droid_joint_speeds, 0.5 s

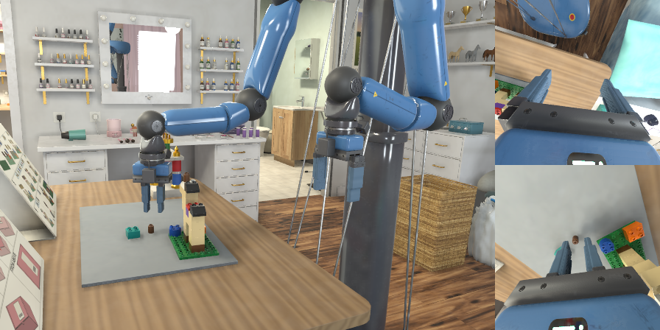R joints -4 14 74 0 -89 -53, 518 -189 78, -1 0 -100, -83 55 1, 27. L joints 1 -29 137 0 -108 -1, 251 220 194, 0 0 -100, 0 100 0, 94. Torso joints 828. Base. Camera 871 848 424, -52 -83 -20, -85 53 3

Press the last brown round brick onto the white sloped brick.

[0.00, 0.07, -0.21, 0.01, 0.14, 0.02, 0.71, 0.00, 0.00, 0.00, 0.00, 0.00, 0.00, 0.00, 0.000, 0.000, 0.000, 0.000]
